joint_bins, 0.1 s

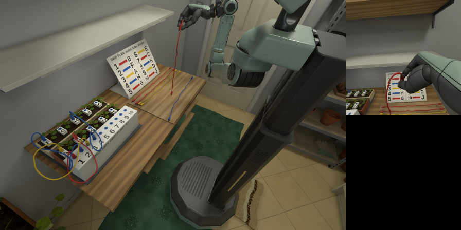R joints 60 55 124 78 -113 46, 486 -235 1300, 41 59 -70, 91 -32 27, 0, tips 20 43 149, 21 70 150, 9 54 75, -14 51 68. Torso joints 557. Base. Camera 88 675 1613, 27 -64 -72, -88 -47 9

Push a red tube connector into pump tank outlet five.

128 129 128 128 128 129 0 128 128 128 128 128 128 128 128 128 128 128 128 128 128 128 128
